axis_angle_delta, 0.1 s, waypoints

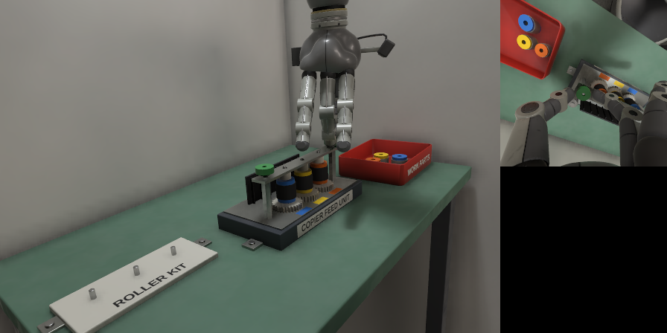R 641 -177 122, 0 0 -100, -59 81 0, 31, tips 0 -29 176, 30 122 159, 0 26 178, -30 124 157. Camera 180 319 276, 79 -54 -30, -58 -81 -9

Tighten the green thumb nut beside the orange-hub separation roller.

position: 0.0 0.1 -0.1; rotation: 0.00 0.00 1.00 3.5; gripper: 3.2; thumb: 0.0 0.0 0.0; index: 0.0 0.4 -0.4; middle: 0.0 0.0 0.0; ring: 0.0 -0.1 0.1
